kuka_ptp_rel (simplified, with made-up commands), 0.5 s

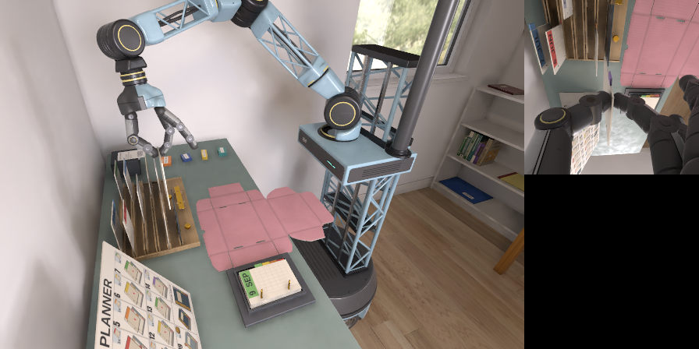R joints 35 47 67 85 -30 77 -151, 742 114 333, -13 19 -97, -99 -7 12, 0, tips 0 -12 175, 30 94 176, 0 9 177, -30 94 176. Torso joints 505. Base. Camera 728 865 717, -31 -78 -55, -94 35 3

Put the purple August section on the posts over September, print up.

PTP_REL {A1 3.27, A2 7.48, A3 7.88, A4 6.13, A5 9.02, A6 -7.86, A7 -4.50}
SET_thumb({thumb_x 0.0, thumb_y -4.6, thumb_z 2.5})
SET_index({index_x 0.0, index_y 8.1, index_z -3.0})
SET_middle({middle_x 0.0, middle_y 8.7, middle_z 3.9})
SET_ring({ring_x 0.0, ring_y 7.5, ring_z -3.0})
